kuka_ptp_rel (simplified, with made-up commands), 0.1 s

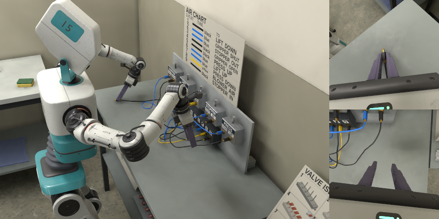R joints 119 67 -100 107 -86 92 47, 480 -350 1080, 28 -3 -96, -13 -99 0, 46. L joints 101 50 -130 68 -70 96 162, 400 461 872, -51 10 -85, 44 88 -16, 14. Torso joints 365. Base. Camera -124 -1472 2010, 34 78 -52, 92 -39 1

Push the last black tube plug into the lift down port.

L: PTP_REL {A1 2.39, A2 0.65, A3 0.12, A4 2.17, A5 -0.90, A6 1.49, A7 -0.18}
L: GRIP(0.4)
